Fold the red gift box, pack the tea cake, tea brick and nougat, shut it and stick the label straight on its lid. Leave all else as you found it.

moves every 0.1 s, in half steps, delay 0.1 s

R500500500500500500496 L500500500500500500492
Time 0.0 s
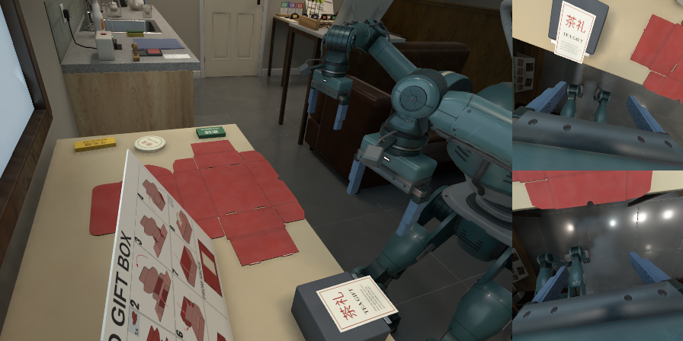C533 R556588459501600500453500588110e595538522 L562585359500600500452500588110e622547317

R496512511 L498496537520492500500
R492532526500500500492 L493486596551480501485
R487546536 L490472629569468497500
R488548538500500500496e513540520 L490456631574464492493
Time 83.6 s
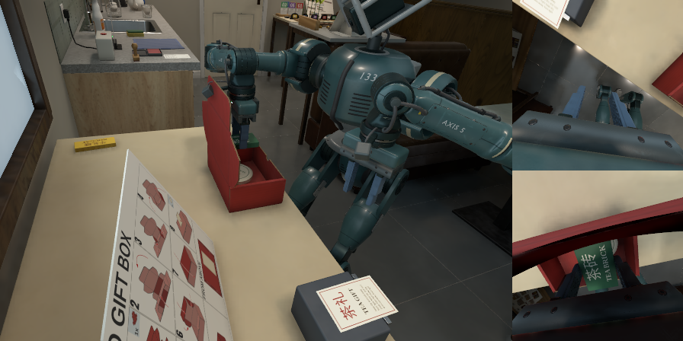C533 R500602436500600501465499594057e476561506 L562593379500600500434500575045e633560371

R537524398498498500500
R521520438
R505508478
R498500498
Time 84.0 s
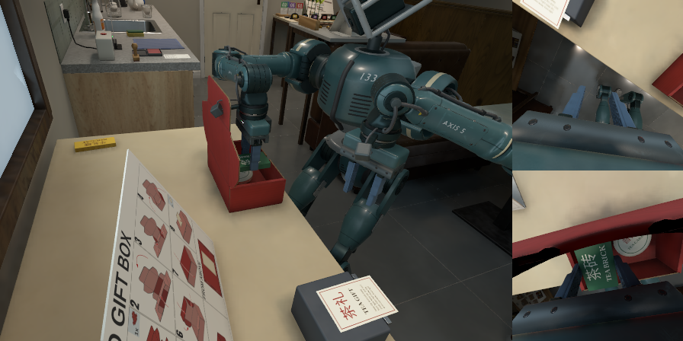C533 R505605422499600501464499593057e482562493 L562593379500600500434500575045e633560371

hold
R498506500
R500542502
R503582503
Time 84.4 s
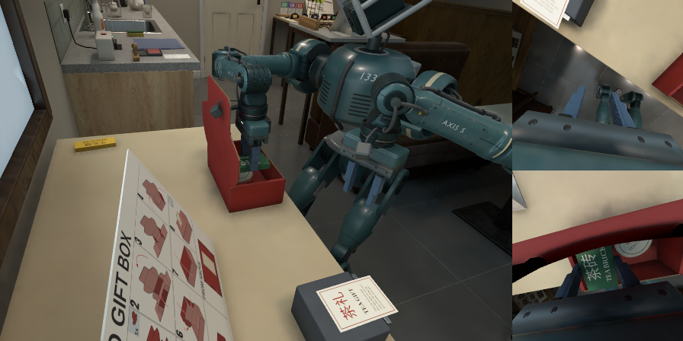C533 R505607422500600500464500593057e482562494 L562593379500600500434500575045e633560371

R502602502
R500598500e499544504
R500570500
R500538500
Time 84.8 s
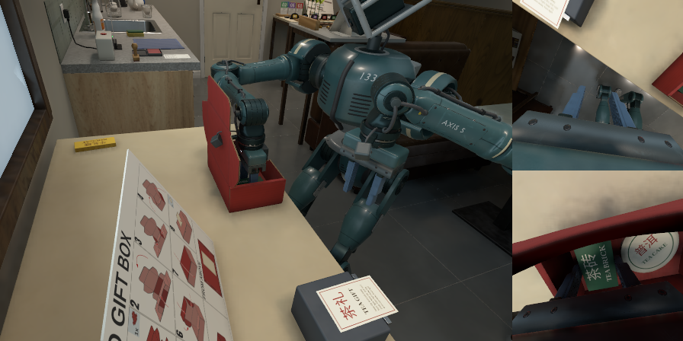C533 R506629423500600500464500593057e482573494 L562593379500600500434500575045e633560371

hold
R500504500500502500511
hold
hold
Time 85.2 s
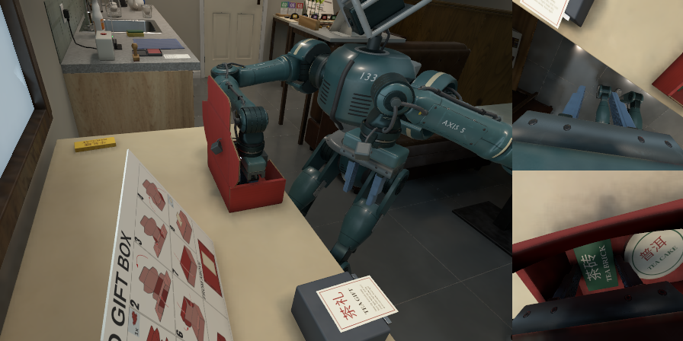C533 R506630423500600500464500593066e482574494 L562593379500600500434500575045e633560371

hold
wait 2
R500448500
R500398502
R498376509
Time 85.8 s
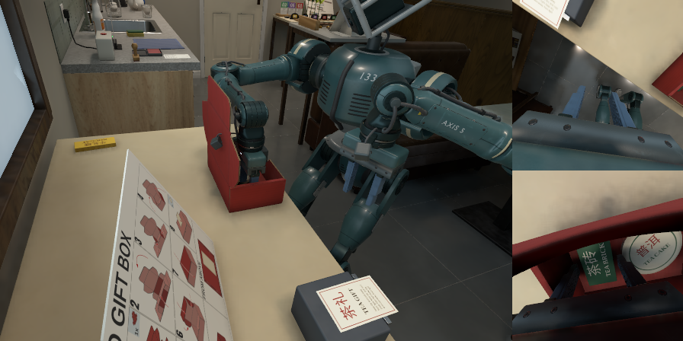C533 R505623423500600500464500593068e482573494 L562593379500600500434500575045e633560371

R491390525e492442518
R478422558e476458550
R465456594e463482584
R459482611e460502605
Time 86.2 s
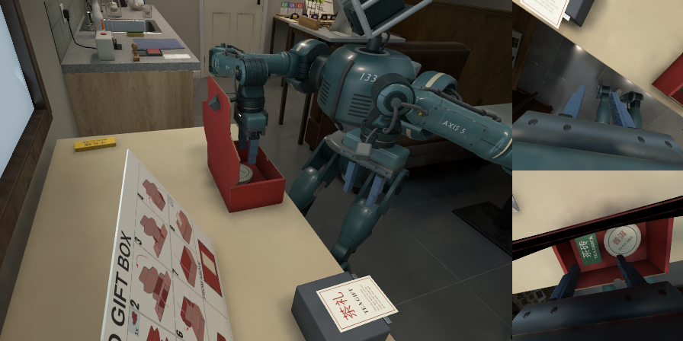C533 R501602434499600500465500594068e477561505 L562593379500600500434500575045e633561371

R456494614e466504616
R458500614500502500500
R456504616
R456502616
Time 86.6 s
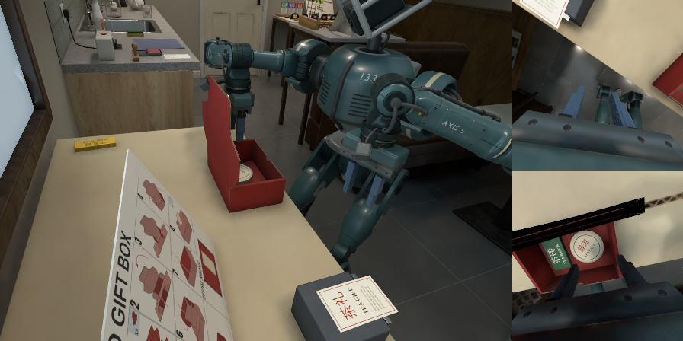C533 R493601456499600499466501594068e472562524 L562593379500600500434500575045e633561371

R456502616
R451502613502502500500
R442502607
R425502595
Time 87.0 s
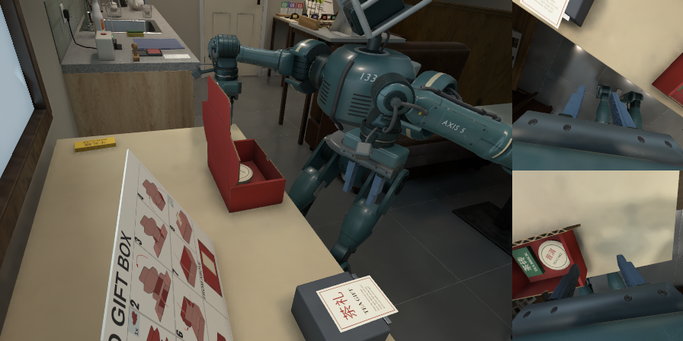C533 R481601483500600499466501594068e474565556 L562593379500600500434500575045e633561371

R411502581502502500500
R397502562e521498547
R388500547500502500503
R382500532
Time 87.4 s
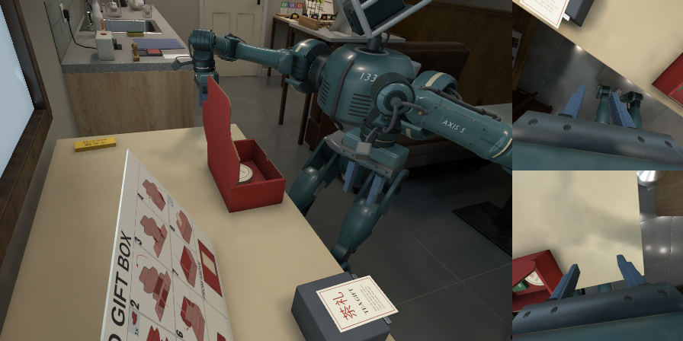C533 R459601497501600500468501595071e479565567 L562593379500600500434500575045e633560371

R380502524500502502500
R380500521
R379500519
R379502519500502502500
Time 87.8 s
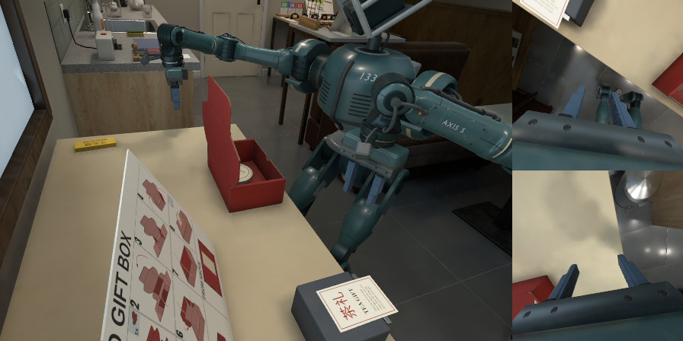C533 R434602502501600500468500595071e476565561 L562593379500600500434500575045e633560371

R381506518
R391520516
R401532514
R422558509
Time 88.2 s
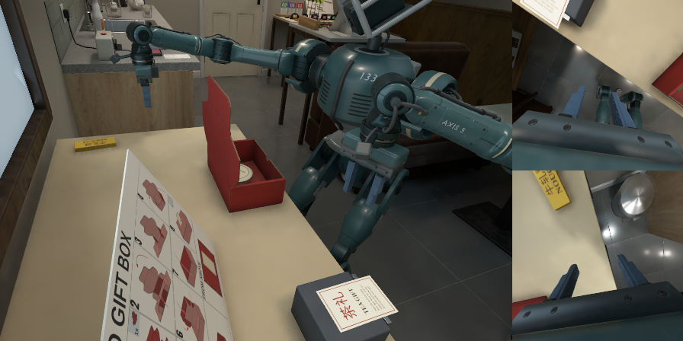C533 R410605506501600500469500595071e472564546 L562593379500600500434500575045e633560371

R448588505501502504500e493520450 Le500500500
R470582503
R487540499
R497508497
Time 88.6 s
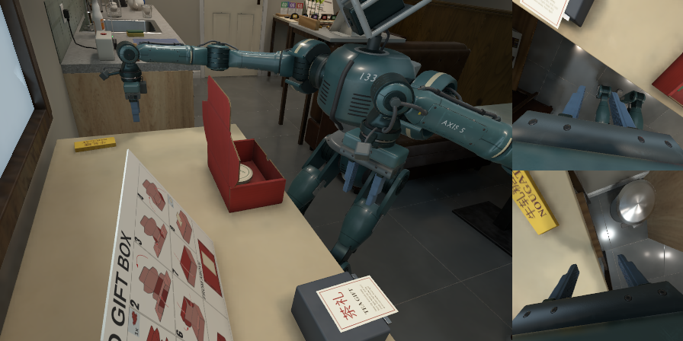C533 R403619507501600500470500595071e471568539 L562593379500600500434500575045e633560371

hold
hold
B502498503
B508491512
B517483524
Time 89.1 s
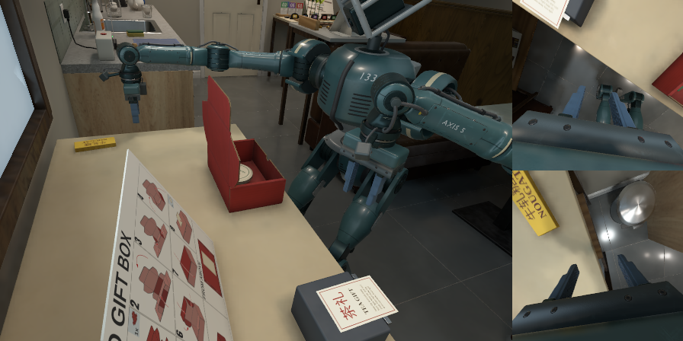C533 R403619507500600500470500595071e471568539 L562593379500600500434500575045e633560371

B524476534
B528472539
B528472539
B525475535
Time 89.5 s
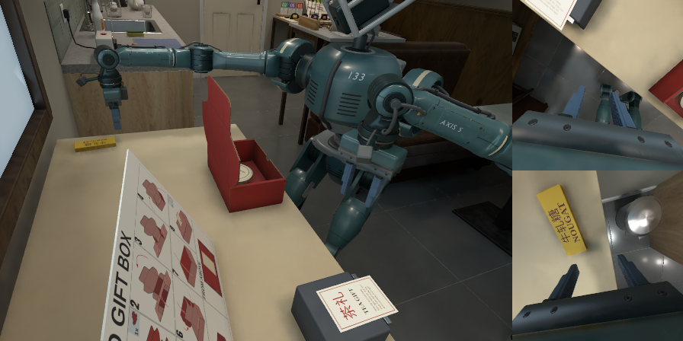C533 R390619490500600500461500592071e455568528 L560593377500600500427500568045e632560375

B519482527
B510490515
hold
hold
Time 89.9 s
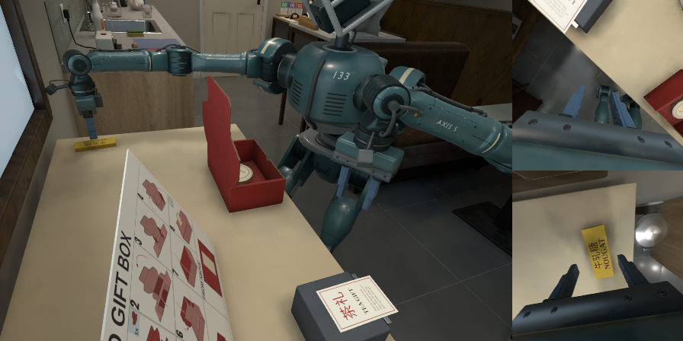C533 R379619473500600501454499589071e441568516 L558593375500600500422500562045e630560379

hold
hold
hold
hold
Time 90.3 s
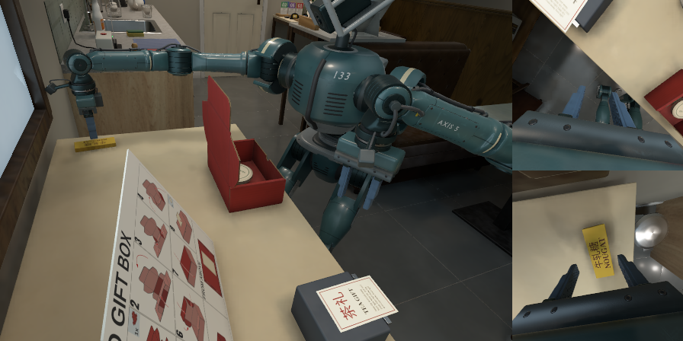C533 R380619473500600500454500589071e441568517 L558593375500600500422500562045e630560379

R500520502
R499538504
R499546504
R498542502
